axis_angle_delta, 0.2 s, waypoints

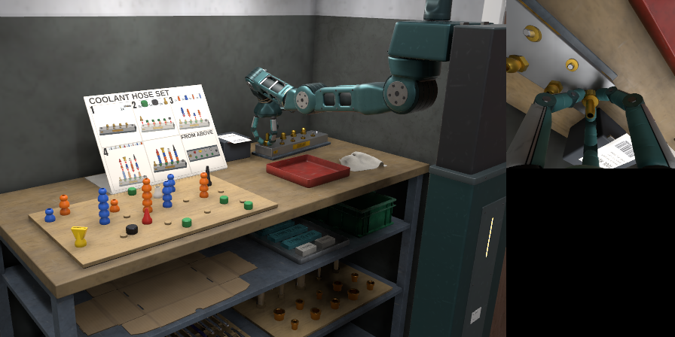R 697 -78 60, -1 -1 -100, -26 97 -1, 21, tips 0 -19 152, 16 9 152, -17 10 151. Base. Camera -666 1162 548, 72 -62 -31, -65 -76 2

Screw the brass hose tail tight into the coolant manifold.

position: 0.0 0.0 0.3; rotation: 0.00 0.00 1.00 1.0; gripper: 2.0; thumb: 0.0 -0.1 0.0; index: 0.1 0.0 0.0; middle: -0.1 0.0 0.0
base: 0.0 0.0 0.0
